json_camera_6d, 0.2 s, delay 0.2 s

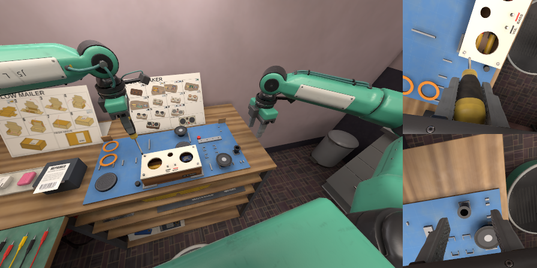R 223 -20 588, -1 72 70, 24 68 -70, 55. L -241 -25 475, 0 72 69, 38 64 -67, 29. Base. Camera 575, 0 -72 -70
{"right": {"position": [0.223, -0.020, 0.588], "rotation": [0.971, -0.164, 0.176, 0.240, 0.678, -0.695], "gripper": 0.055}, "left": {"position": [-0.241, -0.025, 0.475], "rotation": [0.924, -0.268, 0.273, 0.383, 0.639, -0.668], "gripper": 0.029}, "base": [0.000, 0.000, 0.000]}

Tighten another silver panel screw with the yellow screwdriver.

{"right": {"position": [0.223, -0.020, 0.588], "rotation": [0.971, -0.163, 0.176, 0.240, 0.678, -0.695], "gripper": 0.055}, "left": {"position": [-0.236, -0.009, 0.457], "rotation": [0.289, -0.666, 0.687, 0.957, 0.197, -0.211], "gripper": 0.000}, "base": [0.000, 0.000, 0.000]}
